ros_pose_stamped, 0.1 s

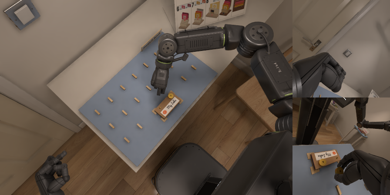R 492 -117 88, 1 0 -100, -52 85 -1, 17, tips 13 25 104, 19 54 105, 5 56 105, -9 36 47, -18 35 43. L 504 290 340, 25 -97 1, -97 -25 1, 0, tips 18 -37 67, 15 -40 105, 5 -37 63, -8 -34 56, -19 -32 50. Camera 342 179 868, 20 -26 -94, -74 -67 3
right_pose: {position: {x: 0.4915, y: -0.1166, z: 0.0876}, orientation: {x: -0.270, y: 0.963, z: -0.003, w: 0.003}}
right_gripper: {position: 0.0175}
right_thumb: {thumb_x: 0.0127, thumb_y: 0.0248, thumb_z: 0.1042}
right_index: {index_x: 0.0193, index_y: 0.0541, index_z: 0.1049}
right_middle: {middle_x: 0.0051, middle_y: 0.0556, middle_z: 0.1049}
right_ring: {ring_x: -0.0088, ring_y: 0.0358, ring_z: 0.0467}
right_little: {little_x: -0.0183, little_y: 0.0352, little_z: 0.0428}
left_pose: {position: {x: 0.5045, y: 0.2898, z: 0.3400}, orientation: {x: 0.559, y: -0.430, z: 0.560, w: 0.436}}
left_gripper: {position: 0.0000}
left_thumb: {thumb_x: 0.0181, thumb_y: -0.0369, thumb_z: 0.0674}
left_index: {index_x: 0.0149, index_y: -0.0398, index_z: 0.1045}
left_middle: {middle_x: 0.0048, middle_y: -0.0369, middle_z: 0.0629}
left_ring: {ring_x: -0.0082, ring_y: -0.0337, ring_z: 0.0556}
left_little: {little_x: -0.0191, little_y: -0.0324, little_z: 0.0500}

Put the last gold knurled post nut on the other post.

right_pose: {position: {x: 0.4585, y: -0.0800, z: 0.0821}, orientation: {x: -0.361, y: 0.932, z: -0.001, w: -0.001}}
right_gripper: {position: 0.0023}
right_thumb: {thumb_x: 0.0137, thumb_y: 0.0368, thumb_z: 0.1012}
right_index: {index_x: 0.0193, index_y: 0.0491, index_z: 0.1039}
right_middle: {middle_x: 0.0051, middle_y: 0.0496, middle_z: 0.1029}
right_ring: {ring_x: -0.0090, ring_y: 0.0360, ring_z: 0.0464}
right_little: {little_x: -0.0179, little_y: 0.0344, little_z: 0.0430}
left_pose: {position: {x: 0.5045, y: 0.2897, z: 0.3403}, orientation: {x: 0.559, y: -0.430, z: 0.560, w: 0.436}}
left_thumb: {thumb_x: 0.0181, thumb_y: -0.0370, thumb_z: 0.0674}
left_index: {index_x: 0.0145, index_y: -0.0395, index_z: 0.1045}
left_middle: {middle_x: 0.0050, middle_y: -0.0367, middle_z: 0.0633}
left_ring: {ring_x: -0.0080, ring_y: -0.0333, ring_z: 0.0563}
left_little: {little_x: -0.0188, little_y: -0.0323, little_z: 0.0507}
